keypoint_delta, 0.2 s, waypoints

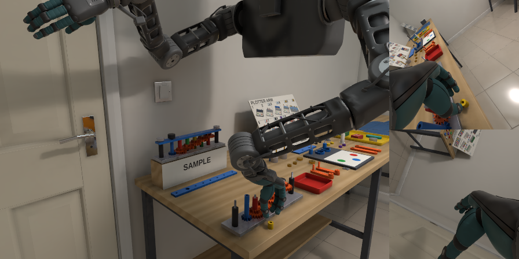R -322 -84 663, -87 44 22, -16 15 -97, 96, tips 15 -12 123, 21 106 124, 4 106 125, -13 107 122. L 204 399 678, -1 100 1, -78 0 -63, 23, tips 15 -28 124, 23 -66 125, 6 -66 126, -10 -40 66. Base. Camera 451, 0 23 97, 100 2 0

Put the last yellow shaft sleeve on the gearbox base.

R500500500 L501508501496500495504500500t500501500i500500500m500500500r500500500
